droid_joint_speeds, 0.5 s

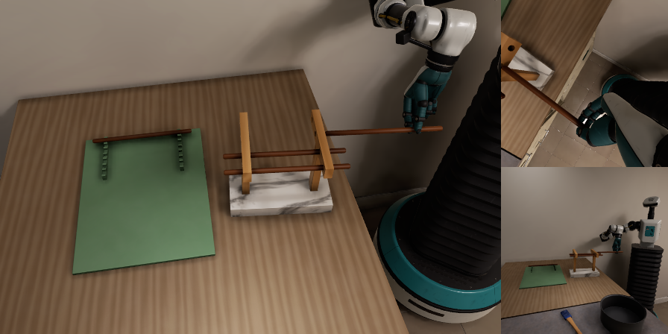R joints 13 63 122 -116 99 -1, 401 -298 200, 75 31 -58, -46 -39 -80, 6, tips 16 39 125, 22 61 126, 3 59 125, -10 40 66, -21 39 59. Torso joints 442. Base. Camera 1218 -305 924, -57 -29 -77, -46 89 1

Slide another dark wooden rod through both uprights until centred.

[-0.02, 0.11, -0.17, 0.06, -0.15, -0.16, 1.00, 0.000, 0.000, 0.000, 0.000, 0.000, 0.000, 0.000, 0.000, 0.000, 0.000, 0.000, 0.000, 0.000, 0.000, 0.000, 0.000, 0.000, 0.000, 0.000]
